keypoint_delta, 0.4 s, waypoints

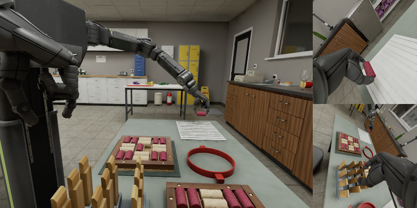R -140 58 203, 0 100 0, 64 0 77, 15, tips 12 20 104, 13 60 105, 5 36 62, -9 34 55, -18 32 50. L 246 216 829, 0 100 0, -98 0 21, 28, tips 13 -11 104, 13 -67 105, 5 -37 58, -8 -33 52, -18 -33 47. Base. Camera 301, 0 21 98, 100 -2 0

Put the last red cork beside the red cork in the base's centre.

R500500500504500503498500496t500500500i500500500m500500500r500500500l501500499 L421498412520499506480499488t501484497i501515497m500500497r500500497l501500498 B500500500
